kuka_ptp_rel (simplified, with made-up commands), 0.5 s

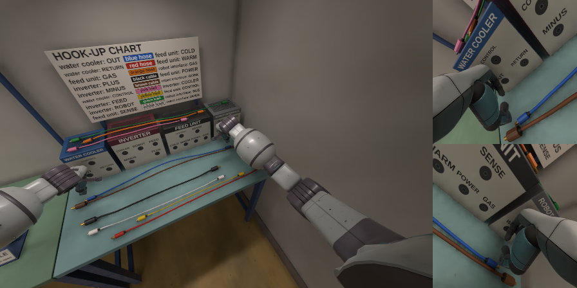R joints 48 24 -35 79 11 -63 15, 854 -228 63, 13 -28 -95, 98 18 8, 6, tips 24 39 133, 27 77 135, 9 54 93. L joints 42 65 -52 101 20 -65 58, 654 525 63, -1 30 -95, -95 -29 -8, 8, tips 24 -38 133, 26 -79 134, 9 -54 93. Torso joints 553. Base. Camera 130 -17 736, 70 -15 -69, -21 -98 0

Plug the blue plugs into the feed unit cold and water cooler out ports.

R: PTP_REL {A1 0.45, A2 1.36, A3 0.74, A4 -0.85, A5 1.73, A6 1.47, A7 -1.70}
R: GRIP(6.3)
L: PTP_REL {A1 0.30, A2 2.05, A3 -0.89, A4 0.09, A5 0.79, A6 1.05, A7 1.23}
L: GRIP(2.9)
L: SET_thumb({thumb_x 0.5, thumb_y -4.3, thumb_z -0.9})
L: SET_index({index_x 0.5, index_y 2.6, index_z -0.9})
L: SET_middle({middle_x 0.0, middle_y 0.5, middle_z -2.0})
